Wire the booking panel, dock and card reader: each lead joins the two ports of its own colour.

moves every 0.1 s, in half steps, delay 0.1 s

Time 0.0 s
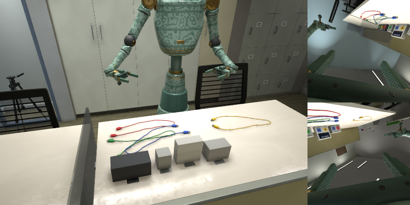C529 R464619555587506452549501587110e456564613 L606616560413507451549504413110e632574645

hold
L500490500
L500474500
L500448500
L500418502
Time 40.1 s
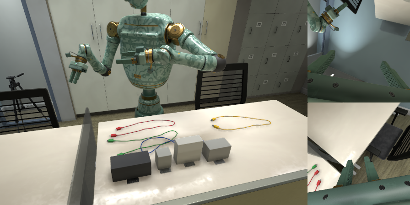C529 R376606505469577444413501550027e407614587 L459558467401507507493504400110e582569475

B502498472
B501499478
B501499485
B500499492
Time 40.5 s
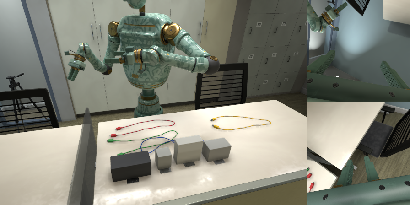C529 R368606517463577448419501559027e407614595 L447559470402507518482504402110e571569467

hold
hold
hold
hold
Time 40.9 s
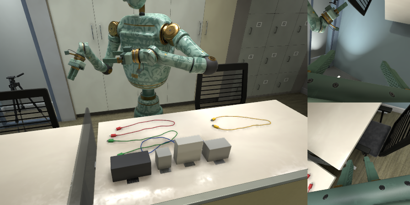C529 R367606519462577448420501560027e407614596 L445558471402507519481504402110e570569466

hold
E501500
E511500
E533500
E562500
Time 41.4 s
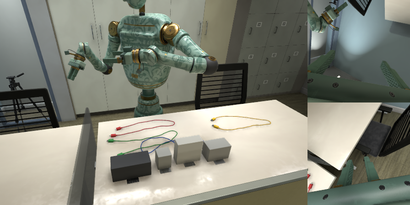C529 R367606519462577448420501560027e407614596 L445558471402507519481504402110e570569466

E591500
E618500
E639500
E654500
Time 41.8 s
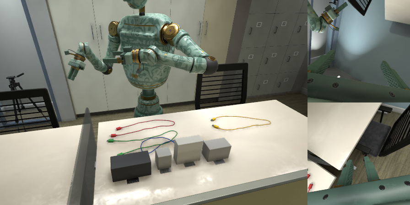C529 R367606519462577448420501560027e407614596 L445558471402507519481504402110e570569466

E662500
E662500
E654500
E638500
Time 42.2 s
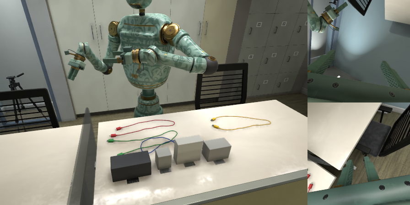C529 R367606519462577448420501560027e407614596 L445558471402507519481504402110e570569466

E616500
E588500
E556500
hold
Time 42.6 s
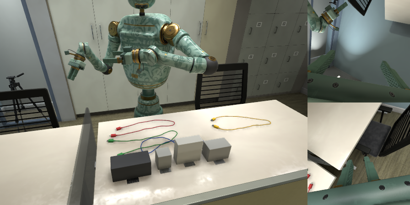C529 R367606519462577448420501560027e407614596 L445558471402507519481504402110e570569466

hold
hold
hold
hold
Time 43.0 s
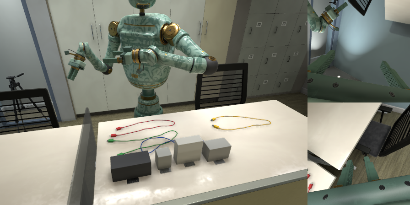C529 R367606519462577448420501560027e407614596 L445558471402507519481504402110e570569466

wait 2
L500504502496500499500
L499520506486502497500
L498548512469506492500
L496582520447510488500
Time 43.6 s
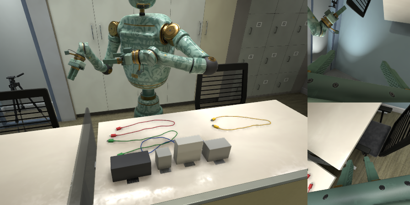C529 R367606519462577448420501560027e407614596 L445562472403511520480497402110e570569466

L498612524428516482500
L501634527410524479500e486536510
L509650528399532477500e485544515
L520662526389540473500e486542518
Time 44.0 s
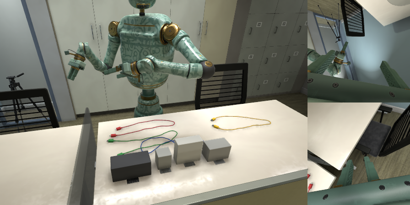C529 R367606519462577449420501560027e407614596 L445584477407532521466453418110e567575468

L528660522384548470500e486542520
L534650516384554468500e486544522
L537634509386558468500e485542524
L538612505392560468500e487540526
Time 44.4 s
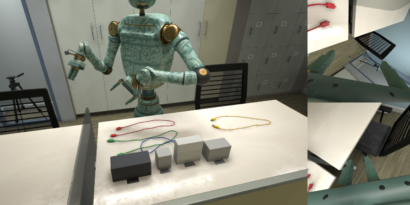C529 R367606519462577449420501560027e407614596 L450619482424564509436424497110e564585473

L536588503402558467500e489536528
L531566500414552470500e491534527
L523544498429542475500e492528523
L516526499443534479500e492522519
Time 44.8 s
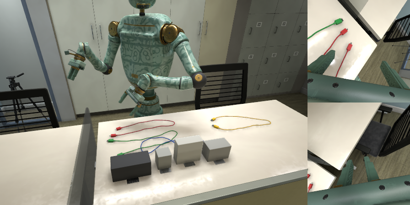C529 R367606519462577449420501560027e407614596 L458641482440578481441474576110e562593479

L512514500462522485500e495514515
L508508501481512490500e496508509
L502502500493504497500
hold
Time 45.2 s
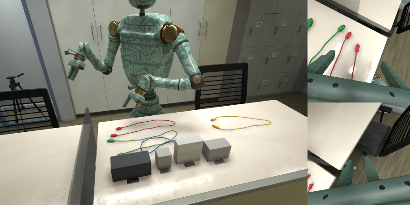C529 R367606519462577448420501560027e407614596 L461644482444578470453500588110e561596482

hold
L483528491502500500460
L467558482502498500460
L465568479500498500460
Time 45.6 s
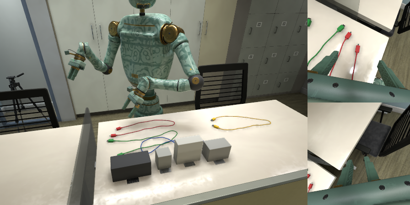C529 R367606519462577448420501560027e407614596 L458649481445578470452500588080e560597482

L474564485500500500460
L487538493500500500460
L498512498500500500460
hold
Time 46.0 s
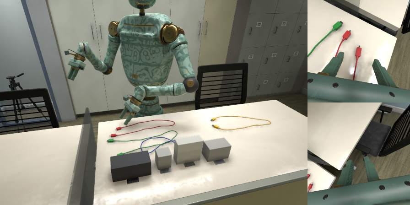C529 R367606519462577449420501560027e407614596 L453660478445578470452500588070e554602485

L500498500500500500487
hold
hold
hold
L491520496500498502500
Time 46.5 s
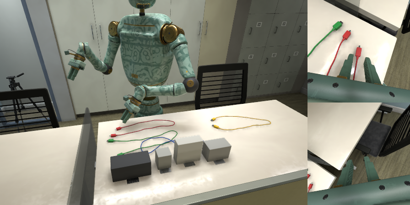C529 R367606519462577448420501560027e407614596 L453660478445578470452500588027e554602484

L479542492500496502500e475512505
L476546487e467512502
L474538485
L481524490
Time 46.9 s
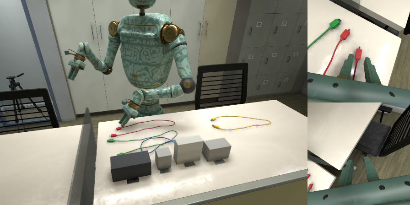C529 R367606519462577449420501560027e407614596 L450666477445577469451500587027e549604485

L491514496
L496506499
hold
hold
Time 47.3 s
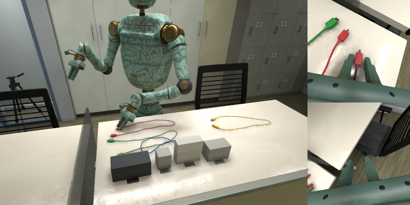C529 R367606519462577448420501560027e407614596 L446671475445577469451500587027e545605486

L500498500500500500473
hold
hold
hold
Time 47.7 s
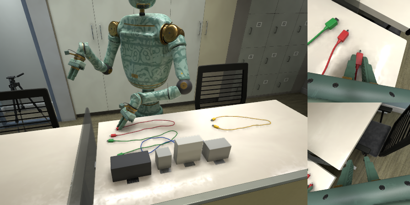C529 R367606519462577448420501560027e407614596 L446671475445577469451500587015e545605486

hold
L502488498
L505474497500498500500
L511456484500488500500
L518440469500478500500
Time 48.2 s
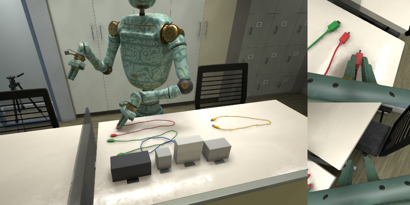C529 R367606519462577448420501560027e407614596 L447667474445577468449500586014e546604485

L528440458500472500500
L534448447500466500500
L538458440500464500500e513492494
L540464436500464500500
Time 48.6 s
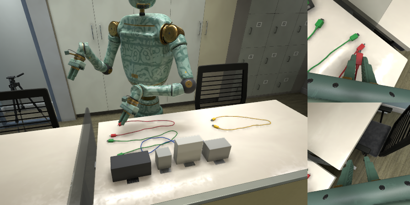C529 R367606519462577448420501560027e407614596 L454654464454577457431499572014e551603485

L543472433500464500500
L545478433498466500500
L545484433498466498500
L545490431500464500500e501494494
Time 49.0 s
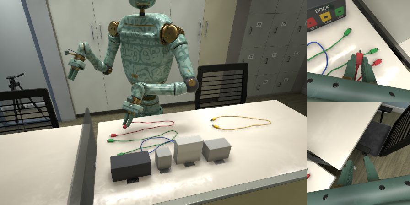C529 R367606519462577448420501560027e407614596 L463649449467577446414499551014e553601484

L544498431500464500500e500494492
L544502431500466500500
L543510433500466500500
L543520435498466500500
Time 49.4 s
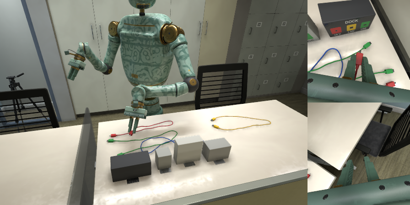C529 R367606519462577449420501560027e407614596 L472648435481578440404499529015e553600483

L540530436498464500500
L535538442500464500500
L527542454500466500500
L518542467500466500500e455510500
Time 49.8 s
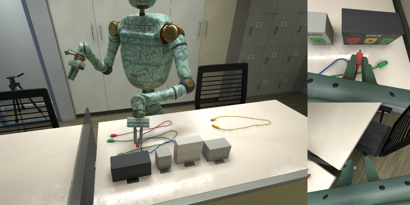C529 R367606519462577449420501560027e407614596 L482656419500578437400499499015e548602483

L512534480500470500500
L506522491500476500500
L502510498500486500500
hold
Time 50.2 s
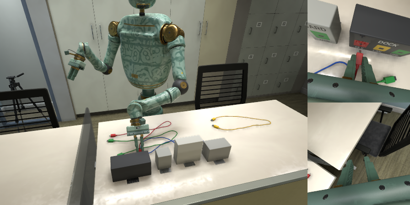C529 R367606519462577449420501560027e407614596 L484663415512578438402499480015e539604483

hold
hold
L502498498498502498500
L503498494
L504498491498500498500
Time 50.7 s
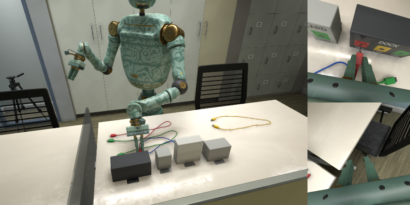C529 R367606519462577448420501560027e407614596 L484663415514577438402500478015e538605484

L502498490498500500500
L502500490
L504500491
L504498491
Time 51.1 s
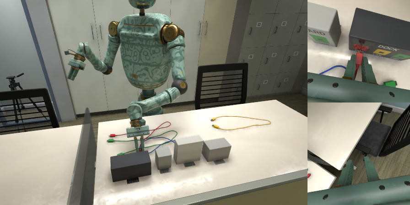C529 R367606519462577448420501560027e407614596 L485663413514576437402500478015e538604483

L502498490
L502500490
L502498490
L504498489
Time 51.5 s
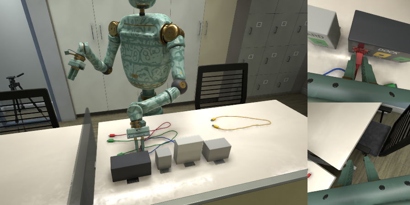C529 R367606519462577448420501560027e407614596 L485663411514577438402500478015e538603482

L505498485
L506498481
L504496478
L504496476
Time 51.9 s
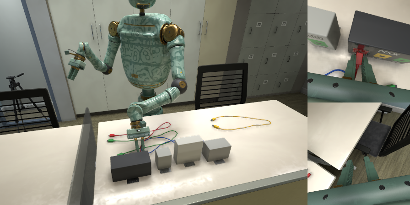C529 R367606520462577448420501560027e407614596 L485663410514578438402500478015e537603481

L507498473
L505498472
L507496473
L508496469
